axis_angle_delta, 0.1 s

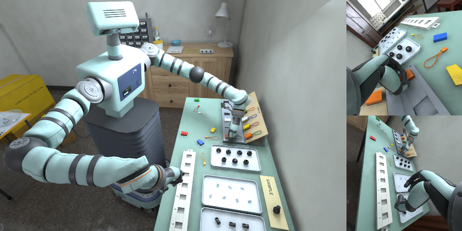R 498 -361 164, 1 0 -100, 50 87 1, 15, tips 14 20 91, 14 59 91, 5 36 62. L 609 74 20, -14 -4 -99, -24 97 -1, 0, tips 14 -34 87, 17 -42 88, 6 -37 53. Base. Camera 659 -618 688, -37 69 -62, 90 42 -6

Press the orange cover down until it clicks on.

right position: 0.4 0.0 -0.1; rotation: -0.31 0.95 -0.08 0.2; gripper: 1.5; thumb: 0.0 -0.1 0.0; middle: 0.0 0.0 0.0
left position: -0.1 0.2 -1.8; rotation: 0.66 0.75 0.01 0.9; thumb: 0.5 -2.2 -1.5; index: 0.5 1.9 -1.6; middle: 0.0 -0.1 -0.1
base: 0.0 0.0 0.0
